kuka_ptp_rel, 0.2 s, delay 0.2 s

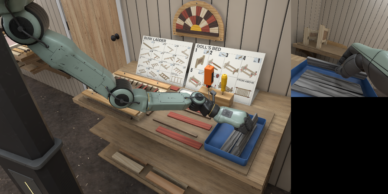R joints 56 31 45 -68 -35 103, 418 -698 913, 22 -52 -82, -35 -83 43, 0, tips 20 45 148, 22 67 149, 8 54 76, -14 52 67. Torso joints 770. Camera -413 -659 1642, 73 40 -56, 41 -91 -12

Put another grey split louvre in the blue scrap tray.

PTP_REL {A1 -0.40, A2 0.43, A3 -2.55, A4 -3.17, A5 0.01, A6 3.95}
